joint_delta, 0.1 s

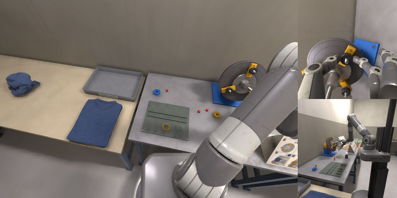R joints 42 44 -29 113 96 78 16, 510 -502 1044, 88 -19 -42, -41 12 -91, 34, tips 0 -32 176, 30 99 174, 0 26 178, -30 98 175. Torso joints 834. Base. Head 0 54. Camera 13 157 1694, 59 0 -81, 0 -100 0

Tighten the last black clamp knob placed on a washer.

R500501500499499499500485t500505499i500497502m500494498r500498501 B500500500
